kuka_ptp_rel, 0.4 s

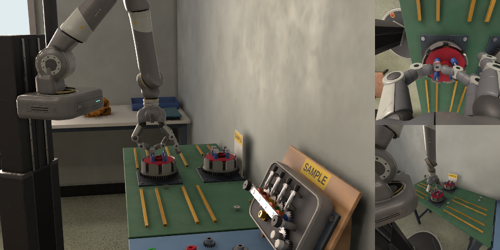R joints -19 33 19 139 -51 16 51, 336 205 117, 0 0 -100, 90 43 0, 14, tips 0 -20 158, 30 100 174, 0 17 160, -30 100 173. Torso joints 930. Base. Camera 1012 -1365 594, -31 93 -22, 95 32 -1

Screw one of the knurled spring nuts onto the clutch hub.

PTP_REL {A1 -7.88, A2 -1.06, A3 -7.97, A4 0.22, A5 17.21, A6 -3.22, A7 27.03}
GRIP(0.0)
